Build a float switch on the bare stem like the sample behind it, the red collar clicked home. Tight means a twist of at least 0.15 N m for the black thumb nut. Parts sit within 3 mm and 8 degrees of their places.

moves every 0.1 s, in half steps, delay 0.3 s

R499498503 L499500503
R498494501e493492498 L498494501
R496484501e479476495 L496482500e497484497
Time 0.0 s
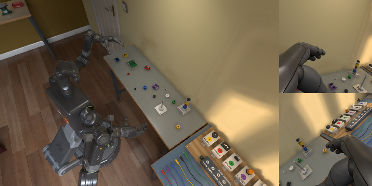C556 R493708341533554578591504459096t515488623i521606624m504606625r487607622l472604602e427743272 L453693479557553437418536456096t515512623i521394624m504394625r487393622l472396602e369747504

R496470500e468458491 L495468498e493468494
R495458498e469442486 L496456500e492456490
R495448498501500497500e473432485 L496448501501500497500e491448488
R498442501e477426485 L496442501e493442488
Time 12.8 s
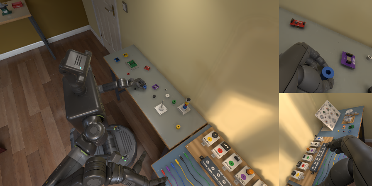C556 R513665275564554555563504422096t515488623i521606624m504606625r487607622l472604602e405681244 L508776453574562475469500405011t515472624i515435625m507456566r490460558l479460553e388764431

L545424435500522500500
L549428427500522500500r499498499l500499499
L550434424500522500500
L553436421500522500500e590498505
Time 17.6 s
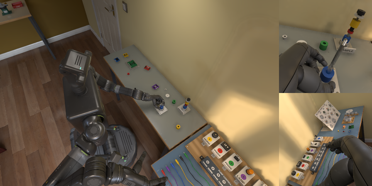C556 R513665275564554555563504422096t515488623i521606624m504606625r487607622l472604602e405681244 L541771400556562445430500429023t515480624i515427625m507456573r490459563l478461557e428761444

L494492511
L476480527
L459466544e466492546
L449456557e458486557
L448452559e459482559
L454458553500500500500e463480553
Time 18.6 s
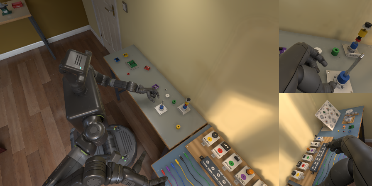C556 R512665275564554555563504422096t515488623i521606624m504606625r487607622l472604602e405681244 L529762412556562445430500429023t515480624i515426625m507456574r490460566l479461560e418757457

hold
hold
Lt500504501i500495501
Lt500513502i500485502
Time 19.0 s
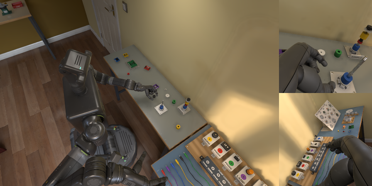C556 R513665275564554555563504422096t515488623i521606624m504606625r487607622l472604602e405681244 L526759415556562445430500429023t515480624i515426625m507456574r490460566l479461560e417756459

Lt500524501i500475500
Lt500526498i500475497
Lt501518497
Lt500509498
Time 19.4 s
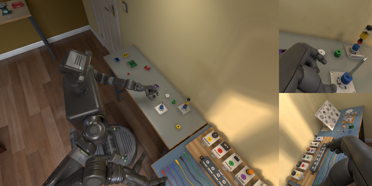C556 R513665275564554555563504422096t515488623i521606624m504606625r487607622l472604602e405681244 L526759415556562445430500429038t515489626i515415627m507456574r490460566l479461560e417756459

hold
hold
L489502532501492504500t500493501i500502501
L476504565500482506500t500488502i500508502
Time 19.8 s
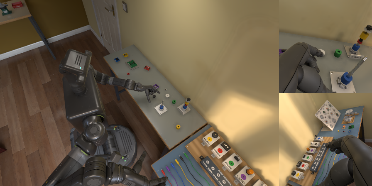C556 R513665275564554555563504422096t515488623i521606624m504606625r487607622l472604602e405681244 L526759415556562445430500429070t515511623i515395624m507456574r490460566l479461560e417756459

L466506593502474510500t500486500i500511501e458488530
L461506603503470512500t500488494i500513499e459484531
L456506608503468514500t500489489i500511493e458482530
L455506608503466514500t501489484i501512486e456480526
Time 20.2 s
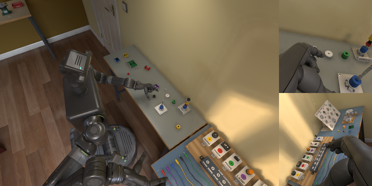C556 R513665275564554555563504422096t515488623i521606624m504606625r487607622l472604602e405681244 L523760423558564450436498423059t515503625i515401625m507456574r490460566l479461560e414756461

L451506605504466516500t501490488i501511485e456480526
L448506602506466515500t501488493i501510490e458478525
L440506599506466515500i501510496e454478525
L434506595503466514500t500499499i501503498e451476522
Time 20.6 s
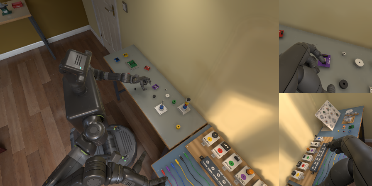C556 R512664275564554555563504422096t515488623i521606624m504606625r487607622l472604602e405681244 L514761444561570465454495411034t516486611i515419614m507456574r490460566l479461560e405752467

L428508591503466514500i500502500e448474521
L426508585503466514500t500499500i500502500e446472517
L419508577504466516500e443470514
L412506571504466516500t500497500e440468511
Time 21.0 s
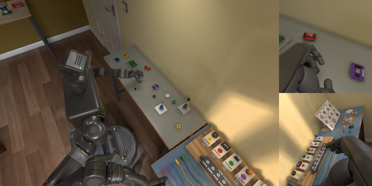C556 R513665275564554555563504422096t515488623i521606624m504606625r487607622l472604602e405681244 L503762461561576479474494404020t517478607i517429607m507456574r490460566l479461560e396747471

L408510566504466516500t500498499i500502499e436468508
L407514563503466514500t500499500i500500501e437468503
L412526561505468513500t500499500i500502500e443472497
L426536557505470513500i500499500
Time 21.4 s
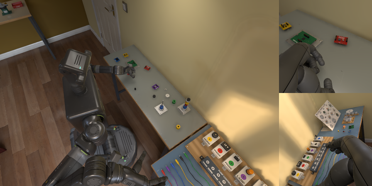C556 R512665275564554555563504422096t515488623i521606624m504606625r487607622l472604602e405681244 L484764479556583496500495400018t517477607i517431607m507456574r490460566l479461560e385741474

L456548545502478510500
L481550529500488506500i500499500
L499534513
L502514506
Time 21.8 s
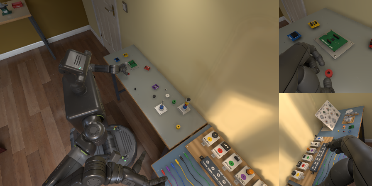C556 R512664275564554555563504422096t515488623i521606624m504606625r487607622l472604602e405681244 L467770491548587510521499402016t516475606i517431607m507456574r490460566l479461560e373736474

hold
hold
hold
hold
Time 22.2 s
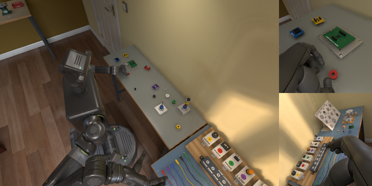C556 R513664275564554555563504422096t515488623i521606624m504606625r487607622l472604602e405681244 L466776494546588511524499403017t517475606i517431607m507456574r490460566l479461560e372737472

hold
L504498499
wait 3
L512520504
L522538506e517516493
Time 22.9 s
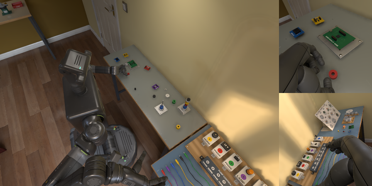C556 R512664275564554555563504422096t515488623i521606624m504606625r487607622l472604602e405681244 L466775494546588511524499403017t517475606i517431607m507456574r490460566l479461560e372738472

L526544505501498502500e520520492
L521534505e517516493
L512520504
hold
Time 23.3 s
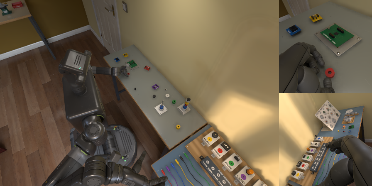C556 R512664275564554555563504422096t515488623i521606624m504606625r487607622l472604602e405681244 L469780494546588511524500403017t517475606i517431607m507456574r490460566l479461560e374739471

L501504502500500500500
Lt501498500i500502500
Lt501496500i501505500
Lt501496501
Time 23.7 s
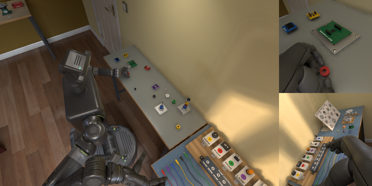C556 R512665275564554555563504422096t515488623i521606624m504606625r487607622l472604602e405681244 L470783495545588512525500403016t517475606i517431607m507456574r490460566l479461560e377742470

Li500504501
Lt500497501i500504501
Li500505500
Lt500497500i501505500
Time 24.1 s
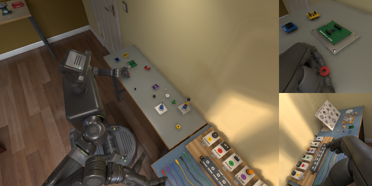C556 R512665275564554555563504422096t515488623i521606624m504606625r487607622l472604602e405681244 L470783495546588512525500403012t518472606i518435607m507456574r490460566l479461560e377742470

Lt499499499i500502499
Lt500496498i501504498m500500498r500500498l500500498
Lt500494497i501506497m500500497r500500497l501500497
Lm500500497r500500497
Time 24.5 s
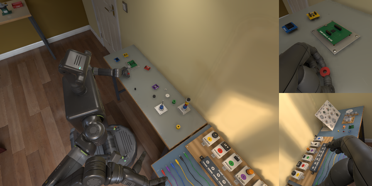C556 R512665275564554555563504422096t515488623i521606624m504606625r487607622l472604602e405681244 L470783495546588512525500403009t518471607i518437608m507456574r490460566l479461560e377742470

Lt500493497i501508497m500500497r500500497l501499497
Lm500500497r500500497
Lm500500497r500500497l500500498
Lm500500497r500499497l500500498
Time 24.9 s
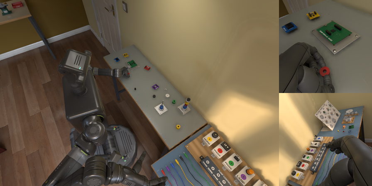C556 R512665275564554555563504422096t515488623i521606624m504606625r487607622l472604602e405681244 L470783495546588512525500403008t518470606i518438608m507456571r490460563l479461557e377742470

hold
L502488499500502500500m500500497r500499497l500499498
L505462496500506500500
L517436483500512500500t499495498i501507497m500499497r500499498l500499498
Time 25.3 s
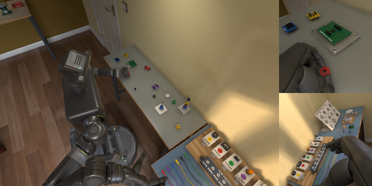C556 R512665275564554555563504422096t515488623i521606624m504606625r487607622l472604602e405681244 L471783495546588512525500403008t519470606i518438608m507456567r490460560l479460554e377742470

L536428456498520501500t499497498i501505498e526492522
L555434431500526500500i501504498m500499500r500499500e546506518
L564446417500528500500t499498498m500500502r500500501l501500501e561518508
L569458413500528500500e571528495
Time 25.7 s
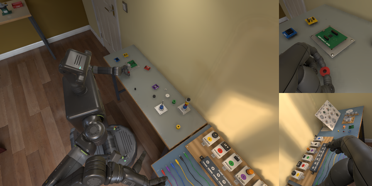C556 R512664276564554555563504422096t515488623i521606624m504606625r487607622l472604602e405681244 L472777493546588510521500402008t518470607i518438608m507456564r490458557l478459552e377740472

L570462410500528500500r500500501e577530489
L568466411500530500500l500500501e582530485
L570466410498530501500t500498499e587528481
L570466410498530501500e592524477
